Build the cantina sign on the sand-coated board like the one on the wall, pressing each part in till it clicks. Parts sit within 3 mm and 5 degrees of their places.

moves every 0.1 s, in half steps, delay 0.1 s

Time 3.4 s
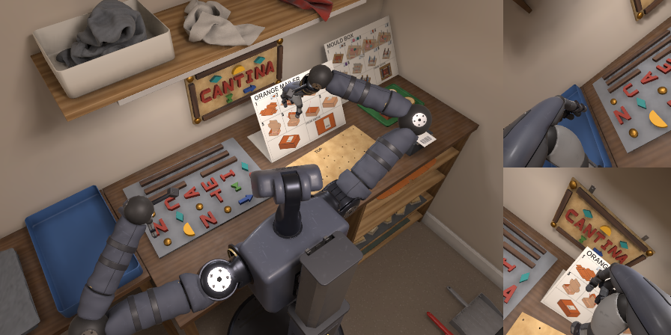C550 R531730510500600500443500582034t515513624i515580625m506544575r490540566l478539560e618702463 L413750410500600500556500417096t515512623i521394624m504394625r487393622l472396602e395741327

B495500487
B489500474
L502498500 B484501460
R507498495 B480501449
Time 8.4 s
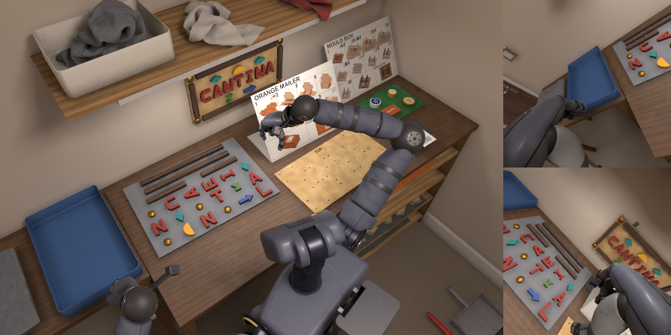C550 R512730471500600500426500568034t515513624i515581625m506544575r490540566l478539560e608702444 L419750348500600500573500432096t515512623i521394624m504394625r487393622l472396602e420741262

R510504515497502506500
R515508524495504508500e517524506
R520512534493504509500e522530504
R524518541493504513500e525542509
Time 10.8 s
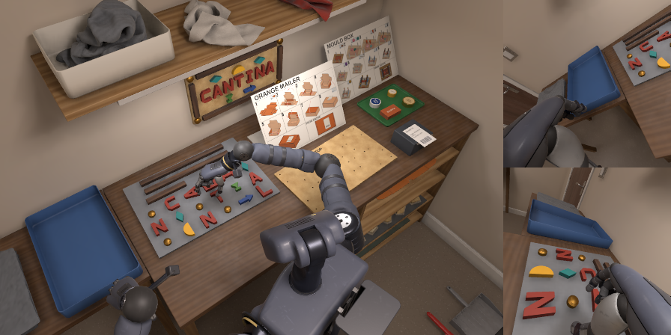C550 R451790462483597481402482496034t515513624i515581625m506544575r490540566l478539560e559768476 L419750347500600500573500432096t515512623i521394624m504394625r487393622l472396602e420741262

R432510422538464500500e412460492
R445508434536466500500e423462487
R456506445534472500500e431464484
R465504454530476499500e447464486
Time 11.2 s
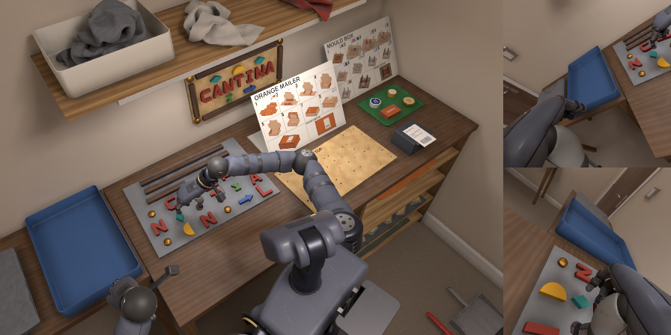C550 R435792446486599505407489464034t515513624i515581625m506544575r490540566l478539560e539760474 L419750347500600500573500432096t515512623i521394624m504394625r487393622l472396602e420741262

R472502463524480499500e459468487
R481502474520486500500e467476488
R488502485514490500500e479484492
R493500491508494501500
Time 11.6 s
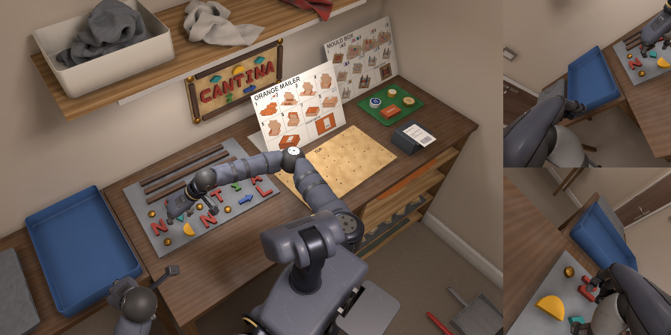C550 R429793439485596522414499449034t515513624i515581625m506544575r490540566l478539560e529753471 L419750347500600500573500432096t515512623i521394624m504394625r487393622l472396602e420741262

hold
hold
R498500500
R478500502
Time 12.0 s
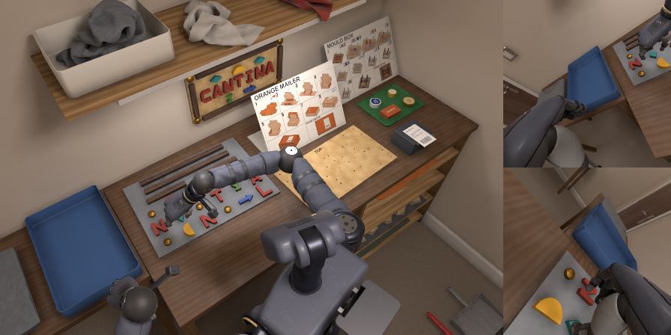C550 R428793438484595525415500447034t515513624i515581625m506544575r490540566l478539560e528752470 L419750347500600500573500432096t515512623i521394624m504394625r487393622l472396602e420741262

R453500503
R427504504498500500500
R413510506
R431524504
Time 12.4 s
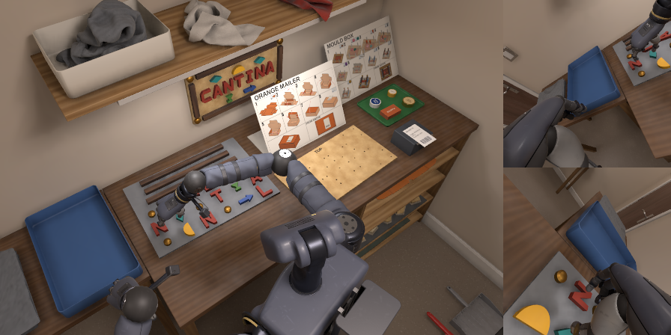C550 R419794438485596524415500447034t515513624i515581625m506544575r490540566l478539560e520753466 L419750347500600500573500432096t515512623i521394624m504394625r487393622l472396602e420741262

R459534504
R484526502
hold
hold
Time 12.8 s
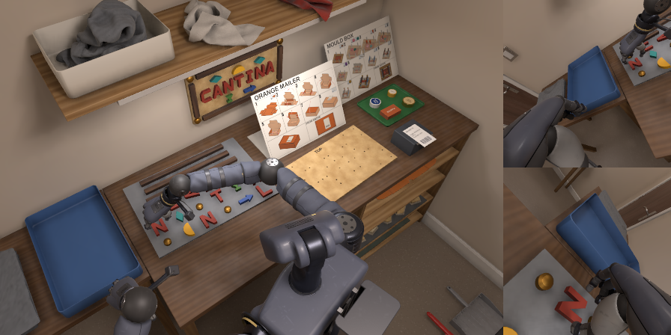C550 R408799439485596524415500447034t515513624i515581625m506544575r490540566l478539560e512756460 L419750347500600500573500432096t515512623i521394624m504394625r487393622l472396602e420741262

hold
R498510502
R498520502
R498526500
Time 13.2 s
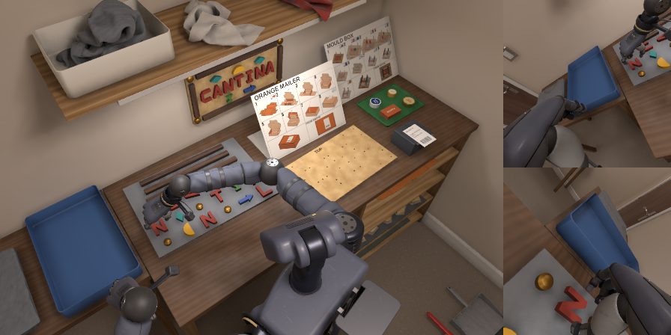C550 R408800439484596524415500447034t515513624i515581625m506544575r490540566l478539560e512757460 L419750347500600500573500432096t515512623i521394624m504394625r487393622l472396602e420741262

R500524500
R500518500e500502500
R500514500
hold
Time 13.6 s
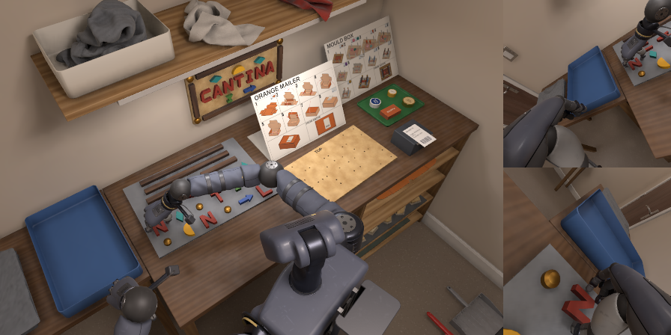C550 R408805439485596524415500447034t515513624i515581625m506544575r490540566l478539560e511759460 L419750347500600500573500432096t515512623i521394624m504394625r487393622l472396602e420741262

hold
hold
Rt500505500i500495500
hold
Rt500505500i500495500
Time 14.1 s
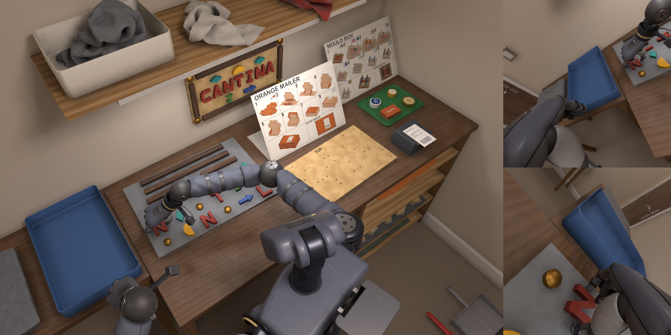C550 R408806439485596524415500447033t515514624i515580625m506544575r490540566l478539560e511759460 L419750347500600500573500432096t515512623i521394624m504394625r487393622l472396602e420741262

Rt500504500i500495500
Rt500501500i500499500
Rt500506499i501494499m500500499r500501499l500500499
Rt501513498i502488498m500500497r500500497l501500497
Rt501516497i502485497
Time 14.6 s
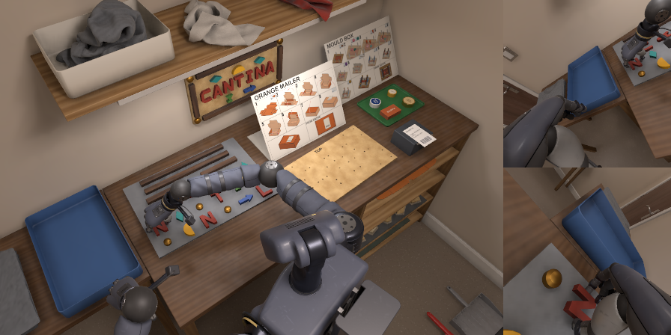C550 R407806439484596524415500447026t515518624i515575625m506544574r490540566l478539559e511759460 L419750347500600500573500432096t515512623i521394624m504394625r487393622l472396602e420741262

R500496500m500500497r500500497l501501497
R500486500t501516497i501484497m500500497r500500497l501501497
R504472502m500500497r500500497
R510458505m500500497r500500497l500500498
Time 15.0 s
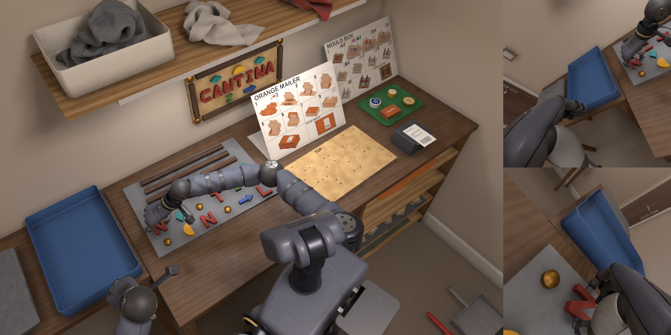C550 R407804439484596524415500447025t515519624i515575625m506544570r490540562l479540555e511758460 L419750347500600500573500432096t515512623i521394624m504394625r487393622l472396602e420741262

R531452513502498500500m500500497r500500497l500500498
R561456527
R584468539500498500500m500500497r500501498l500501498
R596484545e589492548
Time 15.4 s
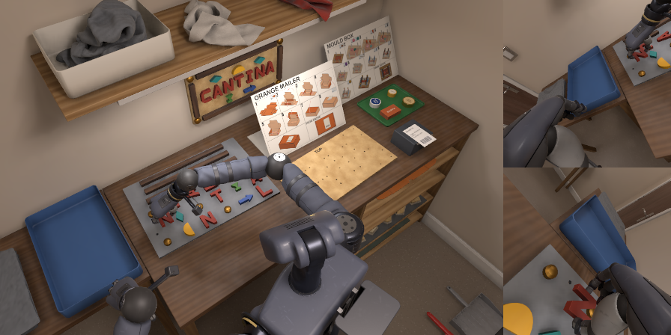C550 R417794443484595525416500446025t516519624i515575625m506544567r490540559l479540553e518754465 L419750347500600500573500432096t515512623i521394624m504394625r487393622l472396602e420741262

R600496545498496498500m500500497r500501498e596498543
R600500545e603500537
R600502543m500501498r499501499l500501499
R600502545500498498500
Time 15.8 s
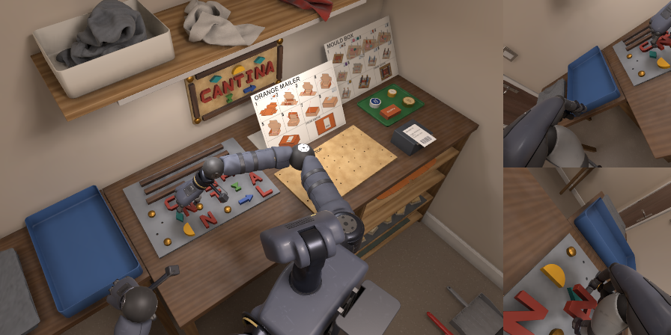C550 R438793453484596525417500445025t516519624i515574625m506544563r490541557l478541552e538754474 L419750347500600500573500432096t515512623i521394624m504394625r487393622l472396602e420741262

R600500545
R600502545498498498500r500502499
R600500545e603498499
R600500545500498500500e603494493 Le503496494
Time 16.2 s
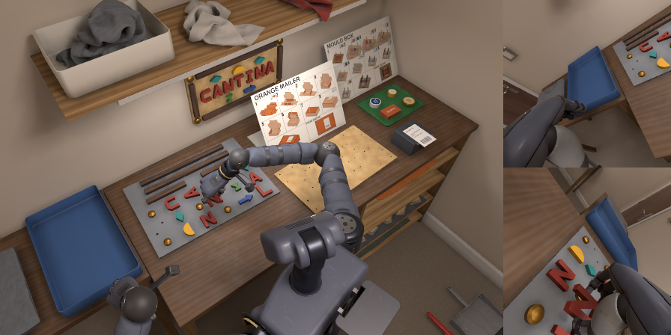C550 R459793463484596524417500444026t516519624i515574625m506545563r490542556l478542551e561755478 L419750348500600500573500432096t515512623i521394624m504394625r487393622l472396602e420742263

R598500543500498500500e604494487
R598502543
R597498547500498498500
R600502545
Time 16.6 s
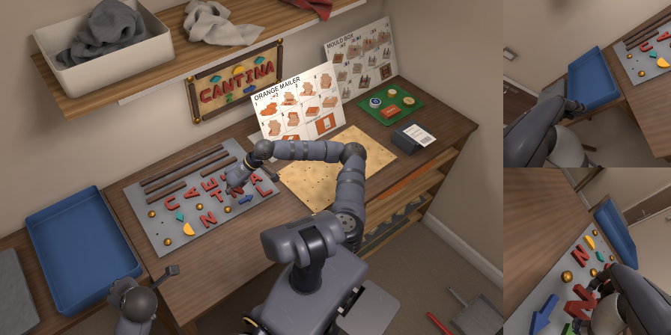C550 R481793472483596524418500443026t516519624i515574625m506545563r490543556l478542551e583754475 L419750347500600500573500432096t515512623i521394624m504394625r487393622l472396602e420741262

R598498545
R598500543
R598500545
R598500545
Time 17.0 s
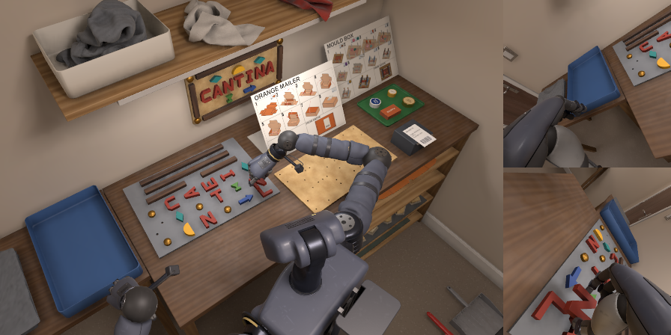C550 R502793482483596524418500442026t516519624i515574625m506545563r490543556l478542551e602753467 L419750347500600500573500432096t515512623i521394624m504394625r487393622l472396602e420741262

R598500545
R598500545500498500500
R598500545
R598500545
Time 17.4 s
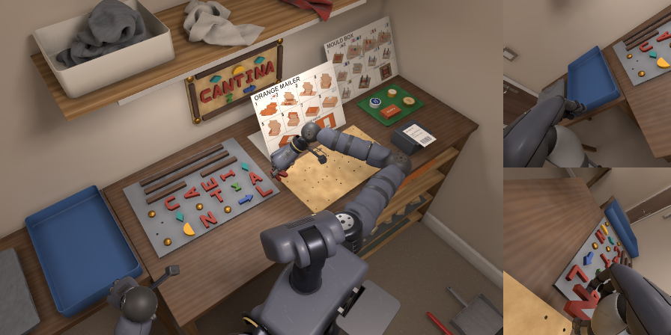C550 R524793491483595524419500442026t516519624i515574625m506545563r490543556l478542551e616749458 L419750347500600500573500432096t515512623i521394624m504394625r487393622l472396602e420741262

R598500545
R598500545e529496471
R598500545e521502478
R598500545
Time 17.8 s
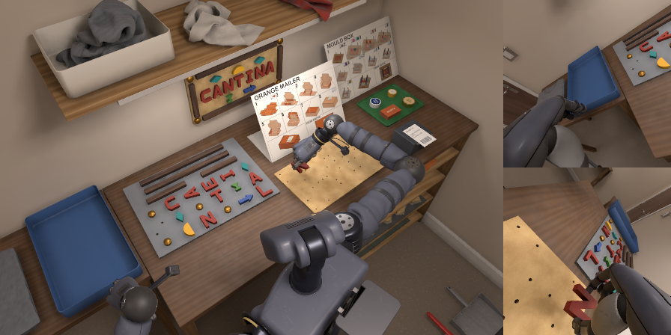C550 R545793501483595524419500442026t516519624i515574625m506545563r490543556l478542551e623747450 L419750347500600500573500432096t515512623i521394624m504394625r487393622l472396602e420741262

R600502543
R598500543
R598500545
R598500545
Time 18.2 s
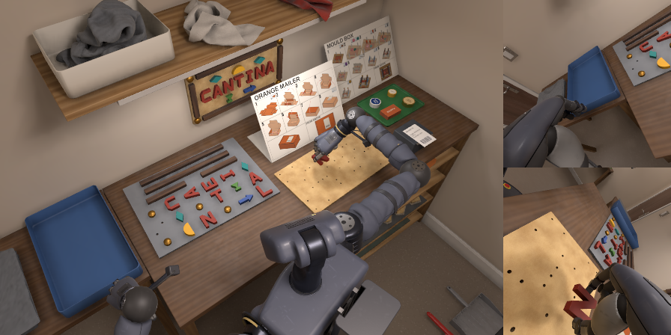C550 R566793510482595524419500442026t516519624i515574625m506545563r490543556l478542551e626747446 L419750347500600500573500432096t515512623i521394624m504394625r487393622l472396602e420741262

R598500545
R598500545
R596504545
R596508545
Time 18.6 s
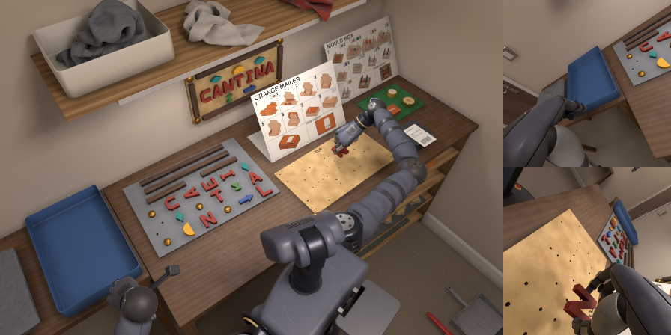C550 R588793520482595524419500442026t516519624i515574625m506545563r490543556l478542551e625747448 L419750347500600500573500432096t515512623i521394624m504394625r487393622l472396602e420741262

R580518537
R553532526
R529530513500500496500
R511514505
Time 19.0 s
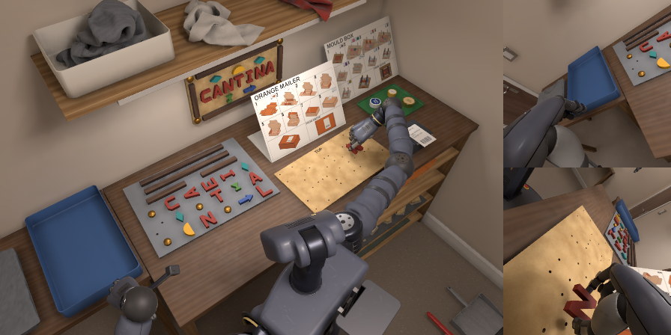C550 R603798527482595524419500442026t516519624i515574625m506545563r490543556l478542551e617749456 L419750348500600500573500432096t515512623i521394624m504394625r487393622l472396602e420741262

hold
hold
hold
R504510498500498500500
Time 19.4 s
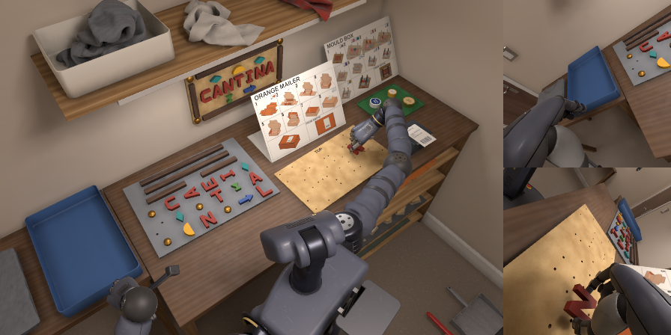C550 R604799527483596524419501441026t516519624i515574625m506545563r490543556l478542551e616750457 L419750347500600500573500432096t515512623i521394624m504394625r487393622l472396602e420741262

R508518497
R504520498
R496518500
R492514501
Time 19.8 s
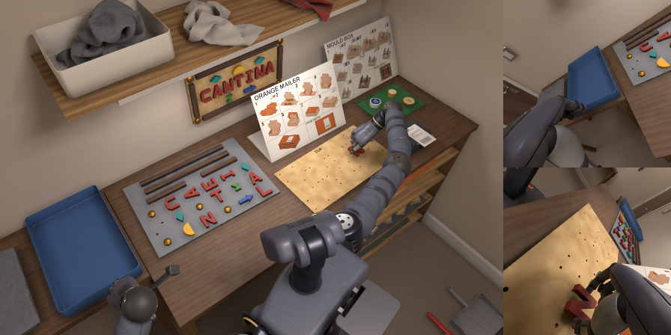C550 R605803527483596524419501441026t516519624i515574625m506545563r490543556l478542551e616750457 L419750348500600500573500432096t515512623i521394624m504394625r487393622l472396602e420741262

R494510503500500502500
R498510502
R500512500
hold
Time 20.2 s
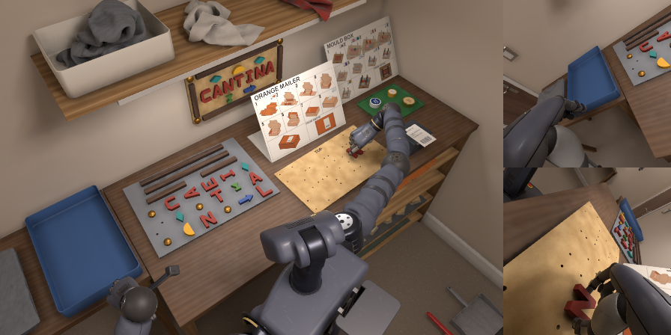C550 R604805527482596524419500441026t516519624i515574625m506545563r490543556l478542551e615750458 L419750347500600500573500432096t515512623i521394624m504394625r487393622l472396602e420741262

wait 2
Rt500512498i502488498
R500500500t500504500i501496500
R500498500t500499500i500501500
R500496500498500500500t500498500i499502500
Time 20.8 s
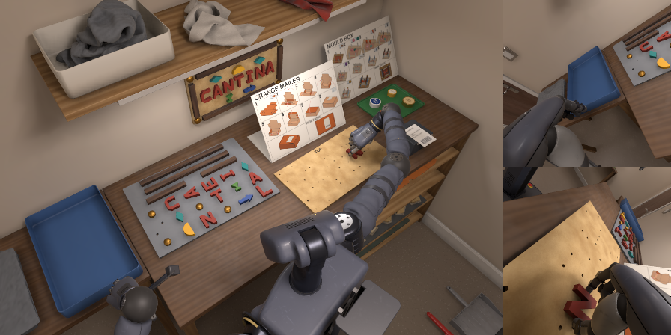C550 R604805527482596524419500441027t515518625i515575625m506545563r490543556l478542551e615751458 L419750347500600500573500432096t515512623i521394624m504394625r487393622l472396602e420741262

R500490502494500495500t500497500i499503500
R498484502491500493500t500497500i500503500
R490480497491498493500
R485482492491500493500t500498500m500499504r500498504l501498502
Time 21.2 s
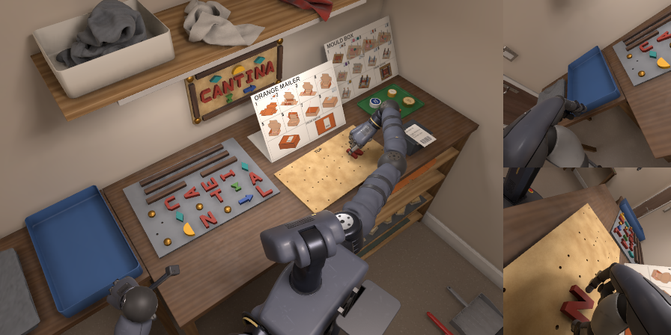C550 R603803527485597519420500441032t515515625i515579625m506545563r490543556l478542551e613751460 L419750347500600500573500432096t515512623i521394624m504394625r487393622l472396602e420741262

R474490483489500491500m500499506l501497503
R464498476489500493500m500500507r500498507l501498504
R472508481m500500506l500499503
R487512491i500501500m500500505l500501504
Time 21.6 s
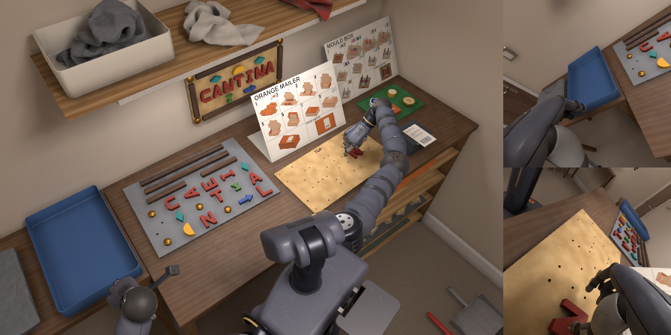C550 R597802523491599512420500440033t515514625i515579625m506544569r490541561l479539555e614750459 L419750347500600500573500432096t515512623i521394624m504394625r487393622l472396602e420741262

R498516496500500500500m500499504r500500502l500500503
R500522500t500501500r500500502l500500503
R500528502t501502500m500500501r500500502
R500534504
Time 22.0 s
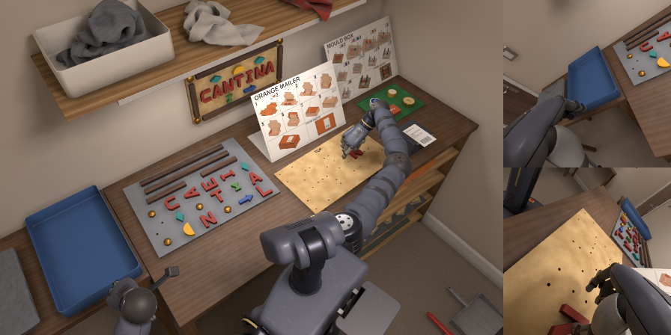C550 R597803522492599513419501441035t513512624i515580625m506543574r490541565l478539558e616750457 L419750347500600500573500432096t515512623i521394624m504394625r487393622l472396602e420741262

R502534504t503503500
R501534506t504504501
Rt505505501
Rt506505501
